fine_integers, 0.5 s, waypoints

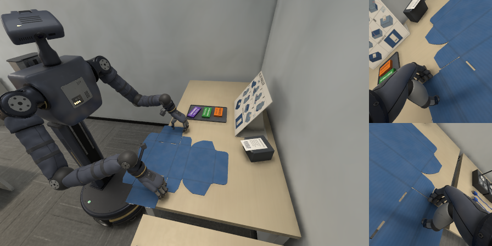R 577 -180 22, -17 -2 -99, 98 11 -17, 49, tips 15 14 124, 22 76 125, 3 80 125, -12 81 122, -27 83 109. L 530 246 21, -16 -2 -99, -98 -11 16, 52, tips 15 -13 124, 21 -80 125, 4 -80 125, -12 -81 122, -28 -83 109. Base. Camera 879 -511 721, -29 73 -62, 94 33 -6
57702,-18035,2188,-20170,-22482,1908,4947,1483,1361,12417,2237,7602,12481,333,8014,12517,-1247,8097,12171,-2736,8295,10927,53017,24599,2059,22503,-20052,-1656,5177,1516,-1327,12417,2107,-7997,12547,416,-8011,12499,-1239,-8115,12164,-2752,-8302,10924,0,0,0

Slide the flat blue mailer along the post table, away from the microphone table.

57070,-16529,5019,-19765,-24201,2086,8499,1478,-187,12417,1968,10044,12365,410,9551,12518,-1248,9626,12170,-2741,9446,10727,55344,24326,5390,22458,-20039,-1715,6943,1516,-527,12417,2105,-9009,12486,409,-8992,12494,-1240,-8890,12164,-2652,-8802,10924,0,0,0
